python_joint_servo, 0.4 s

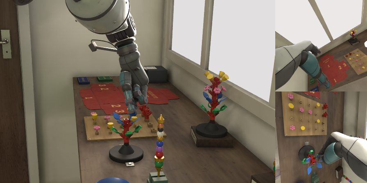R joints 113 37 -120 97 -110 66 -164, 710 -224 129, -13 -63 -76, 67 51 -54, 0, tips 22 46 154, 26 64 155, 9 56 79. L joints 90 52 -37 121 67 -110 51, 610 251 537, 0 0 -100, -100 0 0, 119, tips 22 14 152, 30 -130 154, 6 -130 154. Torso joints 527. Camera 481 -1182 463, 23 93 -27, 97 -24 2
right.servo_j([1.974, 0.642, -2.100, 1.698, -1.923, 1.154, -2.855])
right.gripper.move(0.000)
right.move_thumb(0.022, 0.046, 0.154)
right.move_index(0.026, 0.064, 0.155)
right.move_middle(0.009, 0.056, 0.079)
left.servo_j([1.572, 0.910, -0.648, 2.115, 1.172, -1.917, 0.884])
left.gripper.move(0.119)
left.move_thumb(0.022, 0.014, 0.152)
left.move_index(0.030, -0.130, 0.154)
left.move_middle(0.006, -0.130, 0.154)
torso.move(0.527)

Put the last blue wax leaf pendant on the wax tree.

right.servo_j([1.966, 0.641, -2.099, 1.689, -1.930, 1.167, -2.802])
right.move_thumb(0.025, 0.062, 0.149)
right.move_index(0.027, 0.054, 0.152)
